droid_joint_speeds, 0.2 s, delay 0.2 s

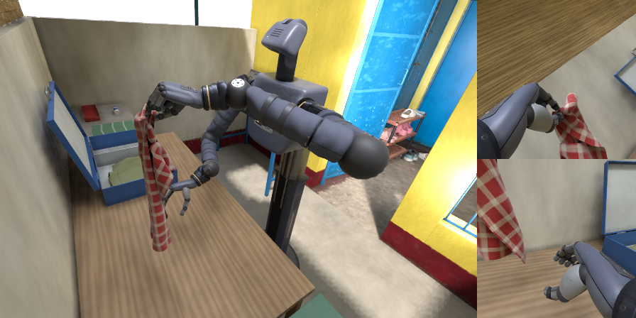R joints 25 19 -65 104 -28 -67 117, 536 20 159, 51 50 -70, 83 -50 25, 57, tips 15 11 125, 21 83 126, 4 83 125, -12 84 121, -28 86 109. L joints 107 55 -85 120 40 -47 67, 588 113 580, 64 -29 -71, -65 29 -71, 0, tips 16 -40 123, 17 -55 125, 7 -45 63, -10 -43 56, -22 -42 51. Torso joints 821. Base. Camera 714 687 806, -49 -70 -52, -84 53 7

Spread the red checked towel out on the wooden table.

[-0.11, -0.43, 0.05, -0.44, -0.52, -0.03, 0.55, 0.38, 0.000, 0.000, 0.000, -0.005, 0.008, 0.000, 0.000, 0.006, 0.000, 0.000, 0.000, 0.000, -0.001, 0.005, 0.000, 0.00, 0.00, 0.00, 0.00, 0.00, 0.00, 0.00, 1.00, 0.000, 0.000, 0.000, 0.000, 0.000, 0.000, 0.000, 0.000, 0.000, 0.000, 0.000, 0.000, 0.000, 0.000, 0.000, 0.000, 0.000, 0.000, 0.00]
